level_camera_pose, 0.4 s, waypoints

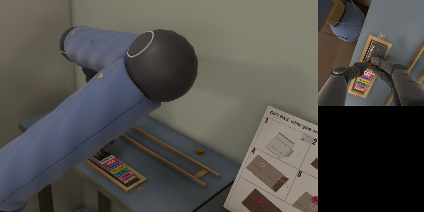R -148 720 1033, 1 100 0, 43 0 90, 6, tips 0 -16 176, 15 9 177, -15 16 178. Base. Camera 775, 2 48 87, 100 -4 0
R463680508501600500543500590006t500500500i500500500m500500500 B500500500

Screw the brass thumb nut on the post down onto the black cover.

R463680508501600500551500586008t500498500i500502500m500502500
